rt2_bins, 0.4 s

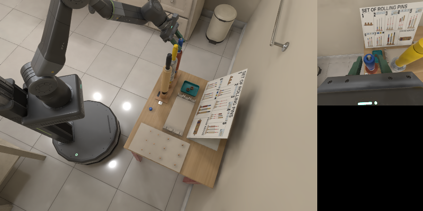R 758 77 324, 60 -45 -67, -60 -80 0, 44. Base. Camera 454 -541 1092, 13 36 -92, 97 -24 4

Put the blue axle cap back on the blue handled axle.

0 117 136 141 128 128 128 153 128 128 128
